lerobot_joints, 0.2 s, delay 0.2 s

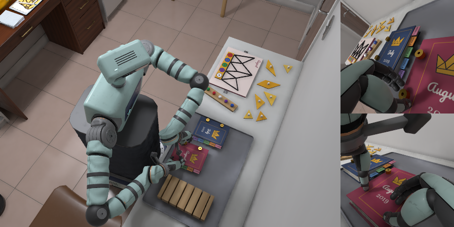R joints 41 80 -63 135 31 -23 104, 373 -126 48, -15 69 -71, 97 22 1, 23, tips 13 22 104, 20 57 105, 5 58 105. L joints 99 12 -90 99 129 -142 -140, 391 -29 48, 0 -1 -100, -54 -84 1, 23, tips 12 -21 105, 20 -57 105, 6 -57 106. Torso joints 189. Base. Camera 547 -639 1438, -18 46 -87, 94 33 -2
{"right_j1.pos": 40.6, "right_j2.pos": 80.0, "right_j3.pos": -62.7, "right_j4.pos": 135.4, "right_j5.pos": 30.8, "right_j6.pos": -22.9, "right_j7.pos": 104.0, "right_grip.pos": 28, "right_thumb_x.pos": 12.8, "right_thumb_y.pos": 21.9, "right_thumb_z.pos": 104.1, "right_index_x.pos": 19.5, "right_index_y.pos": 56.7, "right_index_z.pos": 104.9, "right_middle_x.pos": 5.3, "right_middle_y.pos": 57.7, "right_middle_z.pos": 105.3, "left_j1.pos": 98.7, "left_j2.pos": 12.3, "left_j3.pos": -90.0, "left_j4.pos": 99.2, "left_j5.pos": 129.0, "left_j6.pos": -141.8, "left_j7.pos": -139.6, "left_grip.pos": 29, "left_thumb_x.pos": 12.0, "left_thumb_y.pos": -21.3, "left_thumb_z.pos": 104.6, "left_index_x.pos": 19.9, "left_index_y.pos": -56.6, "left_index_z.pos": 105.3, "left_middle_x.pos": 5.9, "left_middle_y.pos": -57.2, "left_middle_z.pos": 105.5, "t1.pos": 189.3, "forward.pos": 0.0, "left.pos": 0.0, "turn_left.pos": 0.0}

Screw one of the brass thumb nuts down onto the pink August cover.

{"right_j1.pos": 40.8, "right_j2.pos": 79.7, "right_j3.pos": -63.2, "right_j4.pos": 135.0, "right_j5.pos": 31.1, "right_j6.pos": -23.1, "right_j7.pos": 103.9, "right_grip.pos": 30, "right_thumb_x.pos": 12.5, "right_thumb_y.pos": 22.3, "right_thumb_z.pos": 104.2, "right_index_x.pos": 19.5, "right_index_y.pos": 56.5, "right_index_z.pos": 104.9, "right_middle_x.pos": 3.5, "right_middle_y.pos": 60.1, "right_middle_z.pos": 106.5, "left_j1.pos": 105.3, "left_j2.pos": 9.2, "left_j3.pos": -94.9, "left_j4.pos": 85.9, "left_j5.pos": 145.1, "left_j6.pos": -132.1, "left_j7.pos": -125.5, "left_grip.pos": 29, "left_thumb_x.pos": 12.1, "left_thumb_y.pos": -20.7, "left_thumb_z.pos": 104.6, "left_index_x.pos": 19.9, "left_index_y.pos": -56.4, "left_index_z.pos": 105.5, "left_middle_x.pos": 5.8, "left_middle_y.pos": -57.3, "left_middle_z.pos": 105.5, "t1.pos": 189.0, "forward.pos": 0.0, "left.pos": 0.0, "turn_left.pos": 0.0}
